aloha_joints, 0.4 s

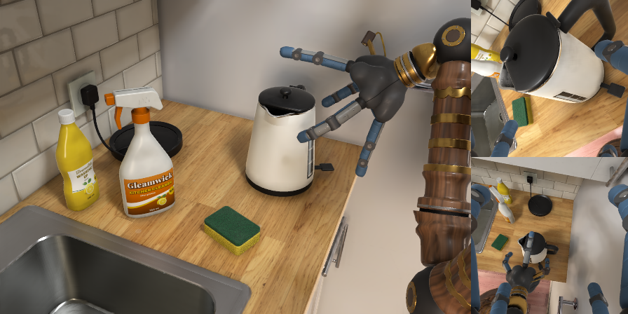R joints -74 102 51 119 -70 -113 53, 617 16 1509, 55 48 -68, 20 -87 -46, 195, tips 0 -110 179, 109 0 179, 0 109 179, -109 0 179. L joints -34 17 -3 126 -54 -115 127, 610 104 1089, 58 48 -66, 61 -79 -5, 160, tips 0 90 179, 146 0 158, 0 -90 179, -144 0 160. Torso joints 409. Camera 9 638 1504, 72 -41 -55, -48 -88 3
[-0.595, 0.302, -0.060, 2.193, -0.935, -2.015, 2.222, 0.82, 0.000, 0.090, 0.179, 0.146, 0.000, 0.158, 0.000, -0.090, 0.179, -0.144, 0.000, 0.160, -1.289, 1.782, 0.895, 2.082, -1.229, -1.970, 0.919, 1.00, 0.000, -0.110, 0.179, 0.109, 0.000, 0.179, 0.000, 0.109, 0.179, -0.109, 0.000, 0.179, 0.409]

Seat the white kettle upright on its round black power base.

[-0.555, 0.333, -0.008, 2.142, -0.835, -2.005, 2.214, 0.82, 0.000, 0.091, 0.179, 0.146, 0.000, 0.158, 0.000, -0.090, 0.179, -0.147, 0.000, 0.156, -1.289, 1.782, 0.896, 2.081, -1.228, -1.970, 0.919, 1.00, 0.000, -0.110, 0.179, 0.109, 0.000, 0.179, 0.000, 0.109, 0.179, -0.109, 0.000, 0.179, 0.409]
